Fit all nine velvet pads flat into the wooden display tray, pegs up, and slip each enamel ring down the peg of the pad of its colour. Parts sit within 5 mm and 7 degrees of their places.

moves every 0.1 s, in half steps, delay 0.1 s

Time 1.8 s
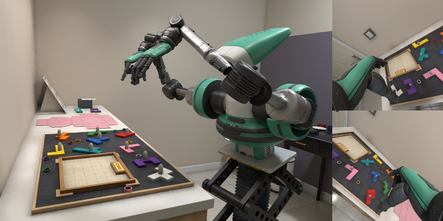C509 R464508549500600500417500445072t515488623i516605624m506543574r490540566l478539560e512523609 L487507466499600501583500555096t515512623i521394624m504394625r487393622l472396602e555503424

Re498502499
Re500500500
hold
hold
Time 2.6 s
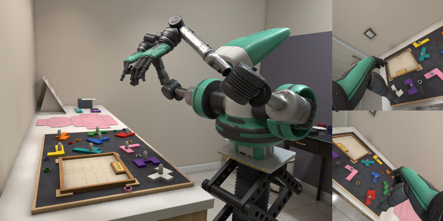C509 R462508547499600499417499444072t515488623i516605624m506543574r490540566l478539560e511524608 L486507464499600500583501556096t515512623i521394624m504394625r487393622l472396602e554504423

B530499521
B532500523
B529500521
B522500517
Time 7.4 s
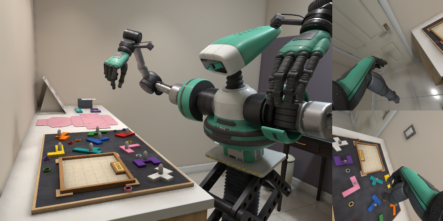C509 R453514502490598517457511411012t515528624i515566625m506543574r490540566l479539559e482514582 L562507372499600500578500563096t515512623i521394624m504394625r487393622l472396602e638522383

R516516479517480506500e508460492
R514518484517482506500e512460497
R510518493515484505500e520460500
R505516502515488505500e526458505
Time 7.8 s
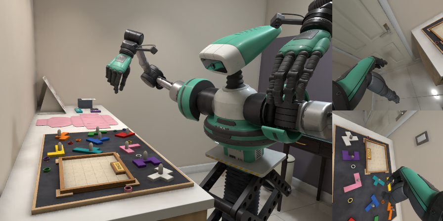C509 R456518498483595528469522407012t515528624i515566625m506543574r490540566l479539559e484505580 L562507373499600500578501563096t515512623i521394624m504394625r487393622l472396602e638522383

R501518513516492503500e532458508
R497516523514494502500e536460512
R494516532513496501500e541466516
R491514540511500500500e546470520
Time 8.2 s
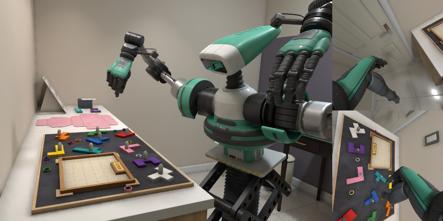C509 R455521501479591536474531408012t515528624i515566625m506543574r490540566l479539559e490497582 L562507373499600500578501563096t515512623i521394624m504394625r487393622l472396602e638522383

R490514548509504500500e551474523
R488514556505506498500e555478524
R489514563501508498500e559484529
R490514568499510497500e561490530
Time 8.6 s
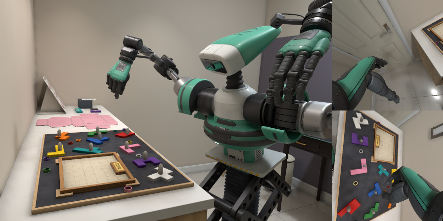C509 R453524512481589541472536411012t515528624i515566625m506543574r490540566l479539559e500491586 L562507372499600500578501563096t515512623i521394624m504394625r487393622l472396602e638522382

R492514573497512497500e561496530
R494516572494514495500e561504530
R496516573489514495500e561510530
R499520570487514494500e560516527
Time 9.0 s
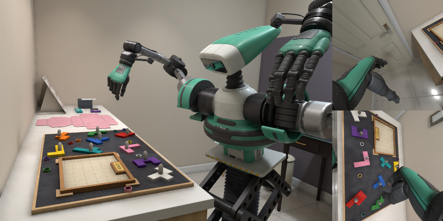C509 R452527526487591539465533412012t515528624i515566625m506543574r490540566l479539559e513491593 L562507373499600500578501563096t515512623i521394624m504394625r487393622l472396602e638522383

R501520566486512496500e558520526
R505524563485512495500e555526524
R507524558482512496500
R508526552482512496500
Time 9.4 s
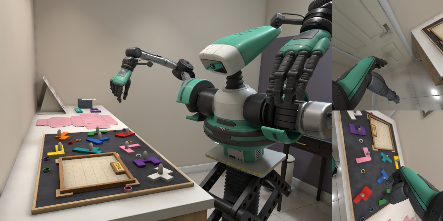C509 R452532540493595529458524412012t515528624i515566625m506543574r490540566l479539559e525495598 L562507373499600500578501563096t515512623i521394624m504394625r487393622l472396602e638522382

R508526545482510496500
R509528539482510496500
R509526533482508496500
R510524526482506496500e529536513
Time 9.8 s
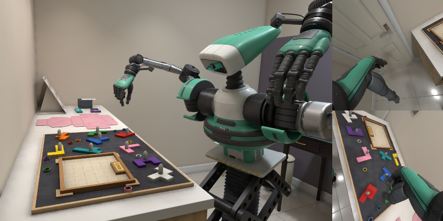C509 R454538548498599516452513413012t515528624i515566625m506543574r490540566l479539559e535502602 L562507373499600500578501563096t515512623i521394624m504394625r487393622l472396602e638522382

R510522522483506499500e526536511
R508522517486506498500e523530508
R507518514487504499500e517522506
R505514509492502499500e514518504
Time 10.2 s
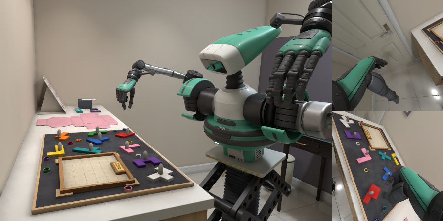C509 R456543552500600504449503414012t515528624i515566625m506543574r490540566l479539559e541508604 L562507373499600500578501563096t515512623i521394624m504394625r487393622l472396602e638522382

R504508506494502499500
R503506503
hold
hold
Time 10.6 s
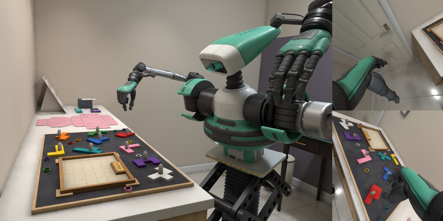C509 R457545553500600500448500415012t515528624i515566625m506543574r490540566l479539559e543511605 L562507373499600500578501563096t515512623i521394624m504394625r487393622l472396602e638522382

R500514500e498518505
R500530500e499532508
R499552502e504530506
R499568502
